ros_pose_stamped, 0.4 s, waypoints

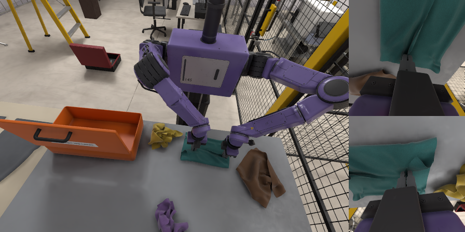R 323 22 870, 0 0 -100, 9 -100 0, 7. L 339 192 870, 0 0 -100, -100 1 0, 2. Base. Camera 748 -62 1657, -62 -5 -78, -14 99 4
right_pose: {position: {x: 0.3231, y: 0.0220, z: 0.8703}, orientation: {x: -0.999, y: -0.044, z: 0.000, w: 0.001}}
right_gripper: {position: 0.0067}
left_pose: {position: {x: 0.3388, y: 0.1920, z: 0.8696}, orientation: {x: 0.705, y: -0.710, z: -0.001, w: 0.003}}
left_gripper: {position: 0.0019}
base: {forward: 0.0000, left: 0.0000, turn_left: 0.000}

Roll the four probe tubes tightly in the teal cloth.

right_pose: {position: {x: 0.3224, y: 0.0216, z: 0.8704}, orientation: {x: -0.999, y: -0.039, z: -0.002, w: -0.003}}
right_gripper: {position: 0.0187}
left_pose: {position: {x: 0.3361, y: 0.1919, z: 0.8694}, orientation: {x: 0.704, y: -0.710, z: 0.000, w: -0.002}}
left_gripper: {position: 0.0139}
